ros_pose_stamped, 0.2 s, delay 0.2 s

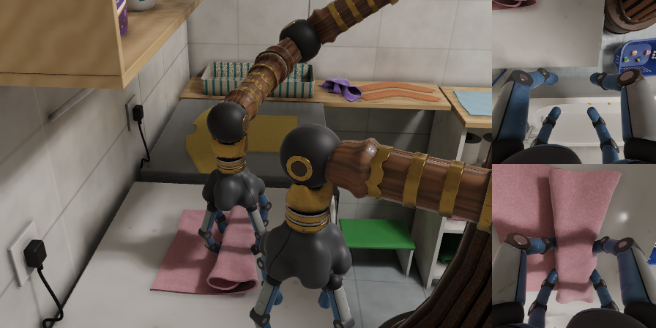R 681 -113 50, -6 2 -100, -34 94 4, 87, tips 0 -55 178, 50 7 178, 6 51 178, -50 -7 178. L 690 231 149, 0 0 -100, -94 -34 0, 90, tips 0 55 179, 54 0 178, 0 -55 179, -55 0 179. Camera 949 732 723, -28 -83 -48, -95 32 0
right_pose: {position: {x: 0.6812, y: -0.1129, z: 0.0503}, orientation: {x: 0.174, y: -0.984, z: -0.017, w: 0.026}}
right_gripper: {position: 0.0870}
right_thumb: {thumb_x: 0.0000, thumb_y: -0.0551, thumb_z: 0.1781}
right_index: {index_x: 0.0496, index_y: 0.0066, index_z: 0.1784}
right_middle: {middle_x: 0.0058, middle_y: 0.0515, middle_z: 0.1783}
right_ring: {ring_x: -0.0502, ring_y: -0.0067, ring_z: 0.1778}
left_pose: {position: {x: 0.6903, y: 0.2306, z: 0.1487}, orientation: {x: 0.818, y: -0.575, z: 0.000, w: 0.002}}
left_gripper: {position: 0.0900}
left_thumb: {thumb_x: 0.0000, thumb_y: 0.0550, thumb_z: 0.1785}
left_index: {index_x: 0.0545, index_y: -0.0001, index_z: 0.1785}
left_middle: {middle_x: 0.0002, middle_y: -0.0546, middle_z: 0.1791}
left_ring: {ring_x: -0.0553, ring_y: -0.0002, ring_z: 0.1791}

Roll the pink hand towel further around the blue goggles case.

right_pose: {position: {x: 0.6499, y: -0.0973, z: 0.0558}, orientation: {x: 0.172, y: -0.970, z: -0.098, w: 0.143}}
right_gripper: {position: 0.0718}
right_thumb: {thumb_x: 0.0000, thumb_y: -0.0439, thumb_z: 0.1756}
right_index: {index_x: 0.0313, index_y: -0.0002, index_z: 0.1727}
right_middle: {middle_x: 0.0002, middle_y: 0.0330, middle_z: 0.1728}
right_ring: {ring_x: -0.0322, ring_y: -0.0001, ring_z: 0.1725}
left_pose: {position: {x: 0.6902, y: 0.2307, z: 0.1490}, orientation: {x: 0.818, y: -0.575, z: 0.000, w: 0.002}}
left_gripper: {position: 0.0903}
left_thumb: {thumb_x: 0.0000, thumb_y: 0.0548, thumb_z: 0.1783}
left_index: {index_x: 0.0553, index_y: 0.0000, index_z: 0.1786}
left_middle: {middle_x: 0.0002, middle_y: -0.0545, middle_z: 0.1792}
left_ring: {ring_x: -0.0552, ring_y: -0.0002, ring_z: 0.1792}
